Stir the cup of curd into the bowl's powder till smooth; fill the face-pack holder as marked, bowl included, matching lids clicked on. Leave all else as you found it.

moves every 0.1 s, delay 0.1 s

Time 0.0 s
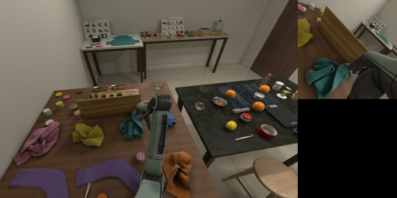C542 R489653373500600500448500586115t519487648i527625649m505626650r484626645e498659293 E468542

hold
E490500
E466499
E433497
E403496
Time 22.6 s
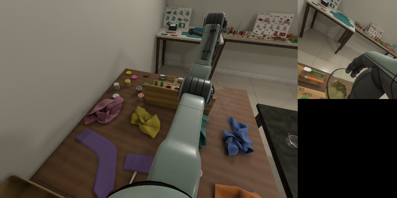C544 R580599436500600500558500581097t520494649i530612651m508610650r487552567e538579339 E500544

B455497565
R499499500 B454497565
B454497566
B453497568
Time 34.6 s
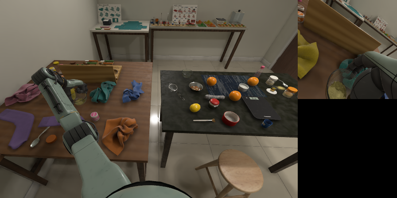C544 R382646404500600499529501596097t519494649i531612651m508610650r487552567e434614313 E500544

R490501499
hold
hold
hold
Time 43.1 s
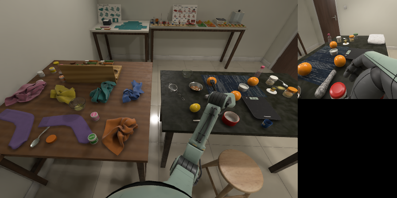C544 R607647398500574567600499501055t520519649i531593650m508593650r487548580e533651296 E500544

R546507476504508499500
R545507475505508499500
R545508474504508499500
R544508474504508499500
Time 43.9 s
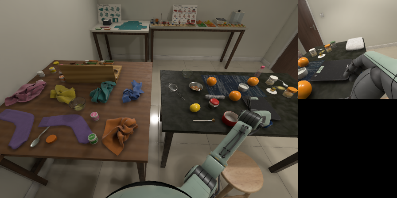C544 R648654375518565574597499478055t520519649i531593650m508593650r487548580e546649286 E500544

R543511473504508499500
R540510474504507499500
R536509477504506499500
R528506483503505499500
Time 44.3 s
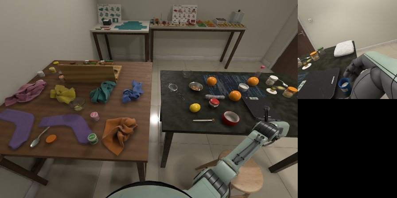C544 R668658363526560576594500467055t520519649i531593650m508593650r487548580e553646282 E500544

R518504489501504499500
R508502495
hold
R499500500
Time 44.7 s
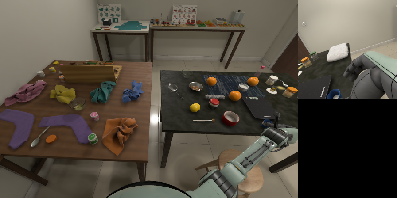C544 R677661358531557576593500462055t520519649i531593650m508593650r487548580e557644280 E500544

hold
hold
hold
R500505505
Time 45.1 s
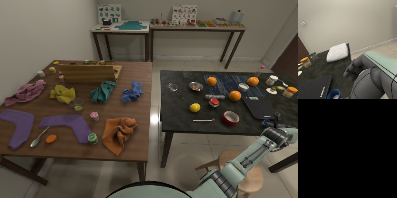C544 R677661358531558576592500462055t520519649i531593650m508593650r487548580e557644280 E500544

R501511509
R502516514
R503519516
R504516516
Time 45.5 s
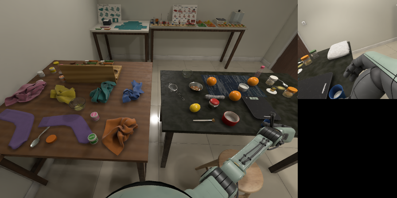C544 R678666362531558576593500462055t520519649i531593650m508593650r487548580e557642283 E500544

R504512514
R504509511
R503507508
R502503505
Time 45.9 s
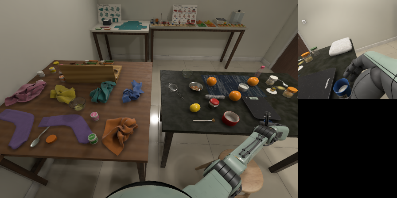C544 R680672368531558576593500462055t520519649i531593650m508593650r487548580e561637287 E500544

hold
hold
hold
Rt500504500i500496500m500497500
Rt500505500i500494500m500495500
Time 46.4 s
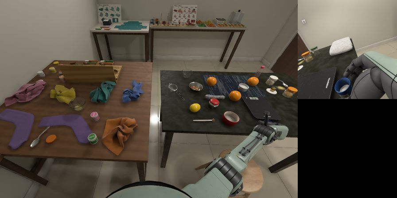C544 R680672369531558576592500462055t520519649i531593650m508593650r487548580e561635288 E500544

Rt500505500i500494500
Rt500505500i500494500m500495501
Rt500504500i500494500m500495501
Rt500504500i500494500m500495500
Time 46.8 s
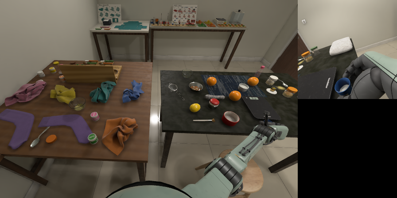C544 R680672369531558576592500462042t520525649i531585650m508587650r487548580e561635288 E500544

Rt500505500i500494500m500494500
Rt500505500i500493500m500494500
Rt500500499i500499500m500494500
Rm500494499
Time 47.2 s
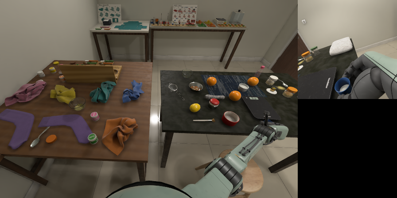C544 R680672369531558576592500462034t520527649i531581651m508580650r487548580e561635288 E500544

Ri499500499m500497499
Rt500508499i499493499r500500499
Rt500513498i499491498m500497498r500500497
Rt501516497i499491498m500496498r500500496
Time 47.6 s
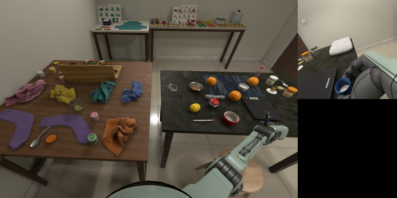C544 R680672369531558576592500462033t520527649i531579651m508578650r487549579e561635288 E500544

R499495500m500495498
R499485500r500500497
R496476502t502514498r500500497
R490472505500498500500r500500497
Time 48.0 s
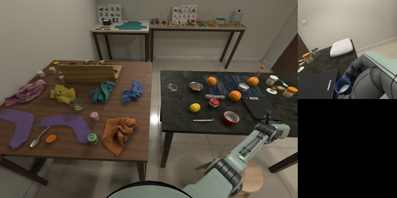C544 R679668369531558576592500462031t519528648i531579650m508577649r487549575e561636288 E500544

R480475511500495500500r500501497
R468482518500491500500r500501497
R460488522501489500500
R456489524501489500500m500496499r500501497
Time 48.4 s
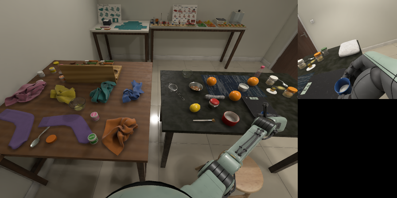C544 R668658375524558578596500471031t519528649i531579650m508577649r487550571e556640288 E500544

R455490524500489500500
R455490524500488500500
R455491524500488500500r500501498
R455491525500488500500
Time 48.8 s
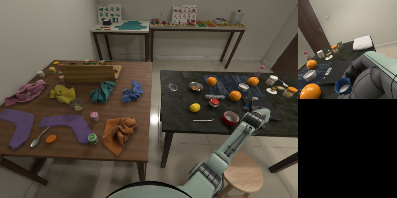C544 R648654386511558581599500487032t519528649i531579650m508578650r487550568e548646288 E500544

R455492524501488501500
R455492523501487501500
R454492523500487500500
R454493523500487500500
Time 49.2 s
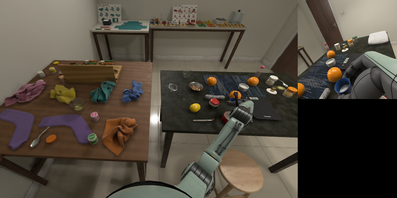C544 R627650397496557582600500505032t519528649i531579650m508578650r487551567e542650289 E500544

R453494523500487500500
R453495521500488501500
R453495521500488501500
R453496521500487500500
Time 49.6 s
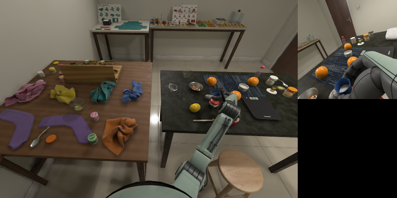C544 R605647406481558579597500524032t519528649i531579650m508578650r487551567e536652291 E500544

R453497520500487500500
R453497520501487500500
R453498519501487501500
R452499518500487501500
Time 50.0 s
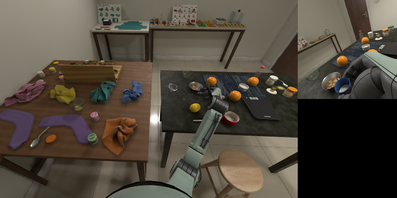C544 R583646416466557574591499542032t519528649i531579650m508578650r487551567e531652294 E500544

R452500518500486500500
R451499517500486500500
R451499515500487501500
R450500513500487501500
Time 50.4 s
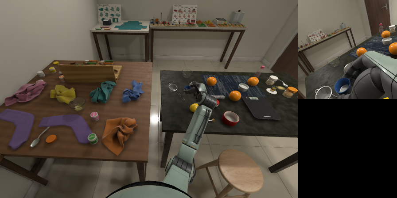C544 R560646423451558566580500560032t519528649i531579650m508578650r487551567e527652297 E500544

R450500512500487500500
R450500511500486500500
R449500509500486500500t503514498i499491498
R449500507500487500500
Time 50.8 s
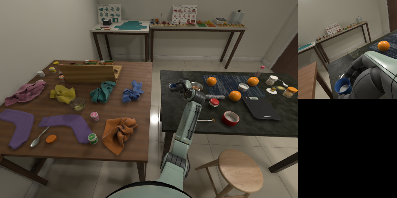C544 R537646428439558554566500575032t519528649i531579650m508578650r487551567e522652301 E500544

R449499505500487501500
R449500503500486501500
R448500502500486500500
R448499501500486500500
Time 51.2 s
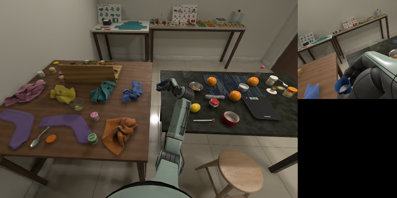C544 R513646429429557540549500587032t520528649i531579651m508578650r487551567e517651304 E500544

R448499499500486500500
R449500498500487500500
R449500496500487501500
R448500495500487501500
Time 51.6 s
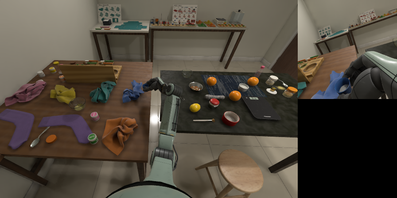C544 R490646428422558525530500595032t520528649i531579651m508578650r487551567e511650307 E500544

R448499495500487500500
R448499495500486500500
R448499495500486500500
R449498494500487501500
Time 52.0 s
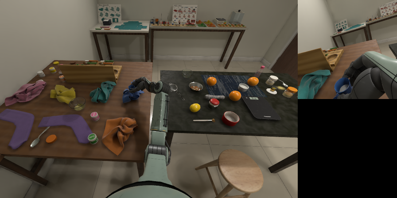C544 R466646425419558508510500600031t520528649i531579651m508578650r487551567e504648310 E500544

R448499493500487500500
R448499493500487500500
R448499493500487500500
R448499493500487500500
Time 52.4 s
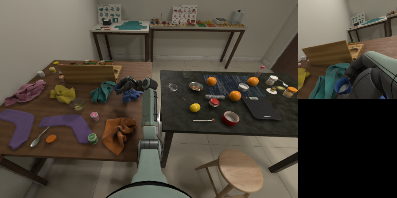C544 R442646422419558491489501599031t520528649i531579651m508578650r487551567e496644315 E500544

R448498492500487501500
R448498492500488501500
R448499491500488500500
R449499491501487500500
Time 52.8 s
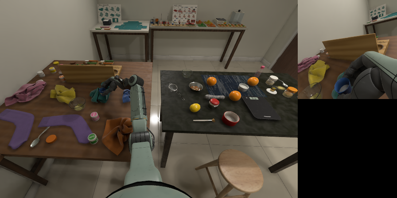C544 R419645417422557475469500595031t520528649i531579651m508578650r487551567e487638321 E500544

R450498491501488500500
R452498492500489500500
R460498493500491500500
R473499495500493500500
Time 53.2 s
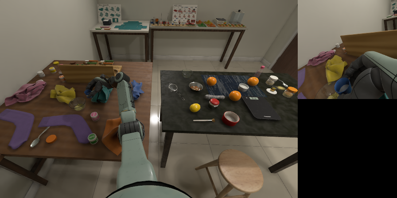C544 R397644413428557460452500588031t520528649i531579651m508578650r487551567e476628327 E500544

R485499497500496500500
hold
R500500500
hold
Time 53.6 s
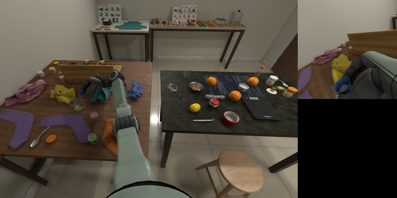C544 R391644412430557457447500585031t520528649i531579651m508578650r487551567e472622329 E500544

hold
R497501498502500497500
R493502496504500494500
R490502495506500491500
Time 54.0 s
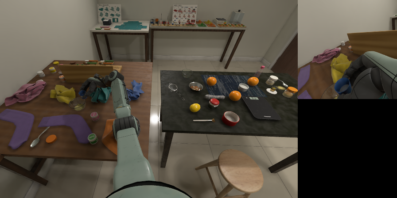C544 R390645411432560458448500585031t520528649i531579651m508578650r487551567e471622329 E500544

R490503495508500488500i499490497m500497499
R492500496509500486500
R495498497509500485500
R497497498509500485500
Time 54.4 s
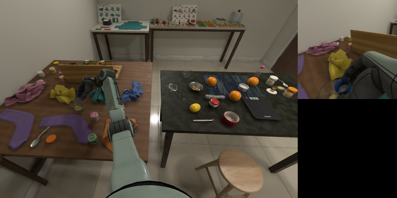C544 R387646410445577467448500585031t520528649i531579650m508578650r487551567e467624326 E500544

R498498499509500484500
R497499498510500484500
R496499498510500485500
R496501497509500486500
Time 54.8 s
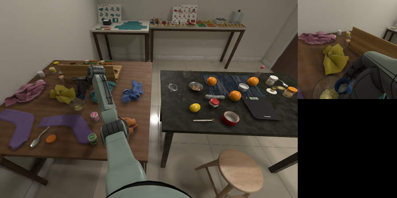C544 R387646409465591479448500585031t520528649i531579650m508578650r487551567e460623324 E500544

R497500498508500487500
R498501498506500490500
R498500499504500493500
R498501499504500492500
